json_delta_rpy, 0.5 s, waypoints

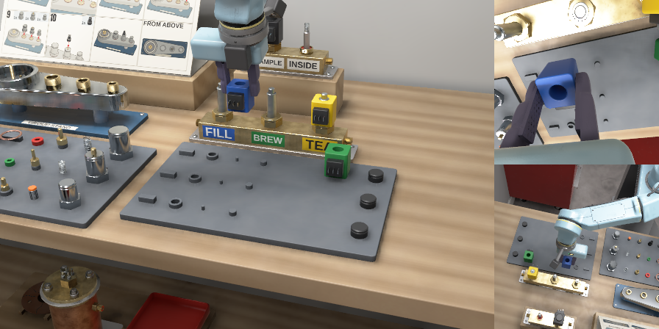R 615 -370 125, 24 0 -97, 2 -100 0, 33. Camera -237 -680 496, 82 31 -49, 34 -94 -3

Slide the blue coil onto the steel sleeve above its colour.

{"arm": {"position": {"x": 29.0, "y": 53.7, "z": 21.8}, "rotation": {"roll": 0.1, "pitch": 0.0, "yaw": 0.0}, "grip": 0.33}}
